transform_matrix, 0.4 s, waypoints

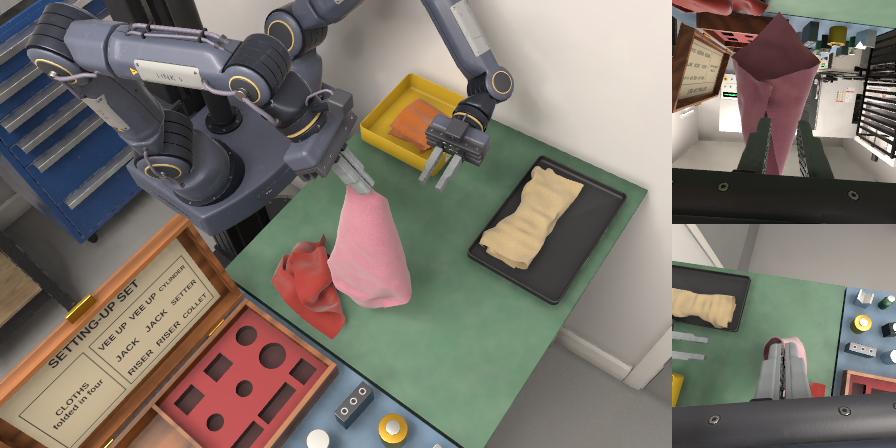R 531 -154 395, 56 15 -82, 26 -97 0, 2. L 535 30 202, 7 -98 -21, 100 7 0, 24. Camera 889 -548 1091, -41 38 -83, 78 62 -10
right matrix: 0.787 0.262 0.558 0.531 0.212 -0.965 0.153 -0.154 0.579 -0.001 -0.815 0.395; gripper: 0.002
left matrix: -0.016 0.997 0.071 0.535 0.206 0.073 -0.976 0.030 -0.978 -0.001 -0.206 0.202; gripper: 0.024

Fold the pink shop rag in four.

right matrix: 0.788 0.262 0.558 0.532 0.213 -0.965 0.152 -0.154 0.578 -0.001 -0.816 0.395; gripper: 0.000
left matrix: -0.016 0.997 0.071 0.535 0.205 0.073 -0.976 0.030 -0.979 -0.001 -0.206 0.202
